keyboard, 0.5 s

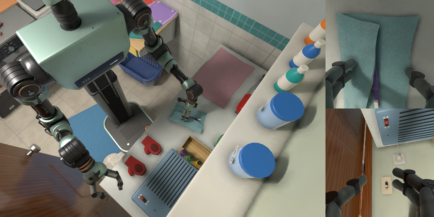R -203 821 -33, 50 64 -58, 76 0 65, 45, tips 0 -32 145, 12 31 146, -12 30 146. L 158 1145 419, -7 98 -17, 39 19 90, 90, tips 0 55 145, 12 -50 146, -12 -55 146. Base. Camera 2033, 0 93 37, 100 0 0

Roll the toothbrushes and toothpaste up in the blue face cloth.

L> a3 s6 i1 z12 thumb 0 3 0 index 0 -6 0 middle 0 -3 1
